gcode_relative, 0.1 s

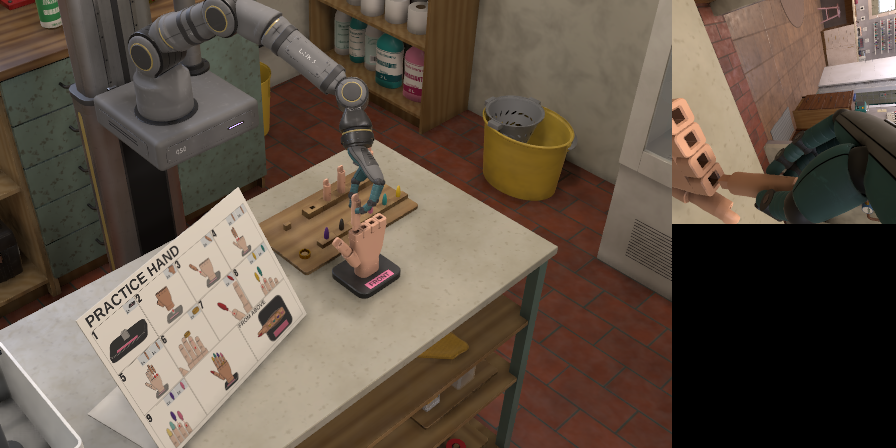R 663 50 204, 0 -50 -87, 100 1 0, 12, tips 13 26 104, 18 50 105, 3 50 105. Base. Camera 1618 -879 1251, -57 52 -63, 67 74 0

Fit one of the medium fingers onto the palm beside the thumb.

G91 G1 X-0.1 Y0.6 Z-1.9 A0.3 B0.0 C0.5 S0.0
